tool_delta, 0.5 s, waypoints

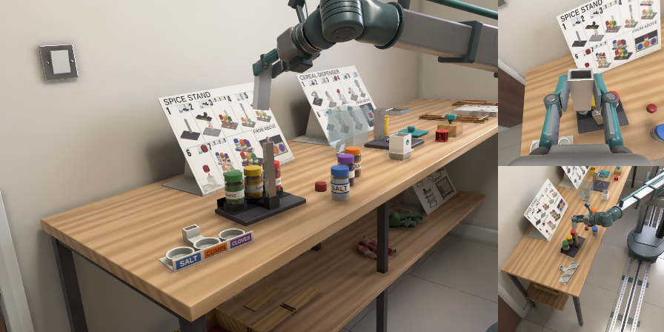R 34 55 954, -56 40 72, 82 22 52, 31. Base. Camera 391, -2 27 96, 100 7 0

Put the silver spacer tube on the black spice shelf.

R365534561504507472469 B500500500
